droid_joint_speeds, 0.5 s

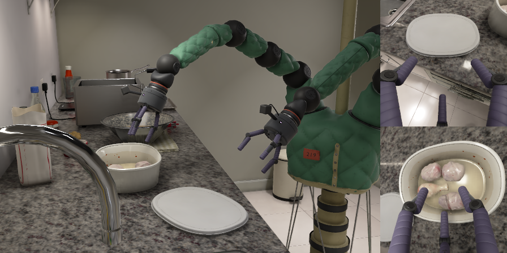R joints 13 54 -8 63 154 -36 7, 800 -390 139, 53 -10 -84, -17 -99 1, 59. L joints -13 15 74 42 117 -6 72, 724 -19 105, 73 -30 -62, -4 -92 39, 95. Torso joints 264. Camera 1681 467 466, -78 -58 -24, -59 81 -1

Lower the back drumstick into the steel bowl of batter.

[0.01, 0.21, 0.01, -0.22, 0.18, -0.01, -0.16, 0.42, 0.00, -0.01, 0.01, 0.00, 0.00, 0.00, 0.00, 0.07, 0.000]
